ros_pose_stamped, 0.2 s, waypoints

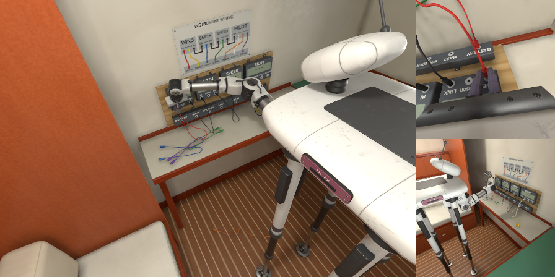R 861 325 994, 50 0 -86, -1 100 -1, 12. Base. Camera -188 524 1705, 69 -24 -68, -42 -90 -11
pose: {position: {x: 0.8613, y: 0.3249, z: 0.9938}, orientation: {x: -0.005, y: 0.965, z: -0.002, w: 0.261}}
gripper: {position: 0.0115}
base: {forward: 0.0000, left: 0.0000, turn_left: 0.000}

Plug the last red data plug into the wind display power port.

pose: {position: {x: 0.8700, y: 0.3246, z: 0.9928}, orientation: {x: -0.005, y: 0.965, z: -0.002, w: 0.262}}
gripper: {position: 0.0000}
